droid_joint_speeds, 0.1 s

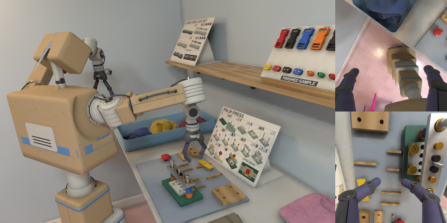R joints 113 61 -126 107 -71 5 -11, 344 -426 899, -1 0 -100, -82 58 1, 40, tips 0 -29 146, 0 28 146. L joints 140 12 -112 88 -83 48 -110, 377 159 1160, 0 0 -100, 0 -100 0, 126, tips 0 75 146, 0 -74 147. Torso joints 511. Base. Camera -624 -977 1497, 78 55 -30, 54 -83 -10

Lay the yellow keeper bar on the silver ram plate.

[-0.49, -0.62, 0.01, -1.09, 0.36, 0.24, -0.51, 0.68, 0.000, 0.000, 0.000, 0.000, 0.000, 0.000, 0.00, 0.00, 0.00, 0.00, 0.00, 0.00, 0.00, 0.00, 0.000, 0.000, 0.000, 0.000, 0.000, 0.000, 0.000, 0.000, 0.000, 0.00]
